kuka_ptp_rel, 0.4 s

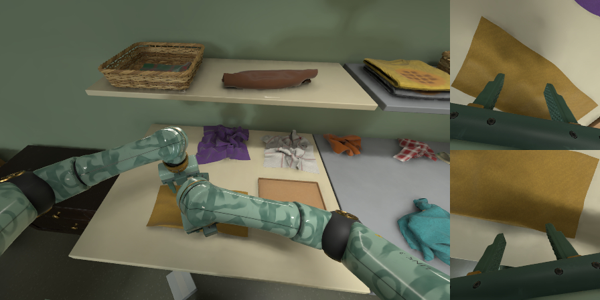R joints 51 0 -79 101 86 -134 113, 333 73 891, 18 0 -98, 41 -91 7, 66. L joints 58 38 -69 103 96 -111 -61, 449 175 894, 4 -2 -100, 41 -91 3, 66. Torso joints 371. Base. Head 6 46. Camera 135 8 1409, 69 7 -72, 10 -99 0

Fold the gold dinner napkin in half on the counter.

R: PTP_REL {A1 -1.63, A2 -5.71, A3 1.06, A4 -7.59, A5 -4.13, A6 1.48, A7 10.07}
R: GRIP(71.0)
L: PTP_REL {A1 1.04, A2 -7.40, A3 -0.97, A4 -7.26, A5 -0.58, A6 -0.83, A7 -12.89}
L: GRIP(68.8)
